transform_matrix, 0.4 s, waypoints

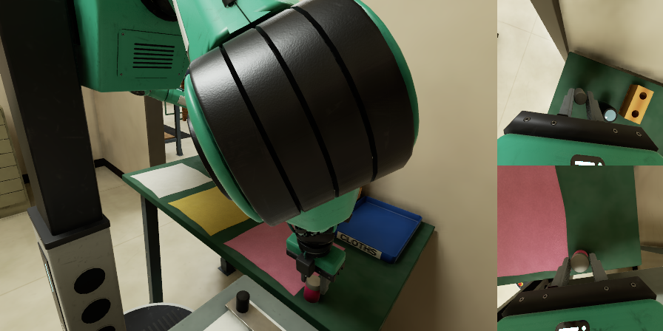R 221 -470 47, 26 -1 -97, 1 -100 1, 37. L 704 396 52, 34 6 -94, 18 -98 0, 23. Base. Camera -232 -664 507, 68 63 -38, 69 -72 6
right matrix: 0.967 0.012 0.256 0.221 0.014 -1.000 -0.006 -0.470 0.256 0.010 -0.967 0.047; gripper: 0.037
left matrix: 0.924 0.180 0.336 0.704 0.169 -0.984 0.063 0.396 0.342 -0.002 -0.940 0.052; gripper: 0.023
base: 0.000 0.000 0.000

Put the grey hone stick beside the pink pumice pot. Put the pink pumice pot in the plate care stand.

right matrix: 0.967 0.012 0.256 0.222 0.014 -1.000 -0.006 -0.470 0.255 0.010 -0.967 0.052; gripper: 0.032
left matrix: 0.923 0.180 0.339 0.703 0.168 -0.984 0.064 0.396 0.345 -0.002 -0.939 0.056; gripper: 0.018
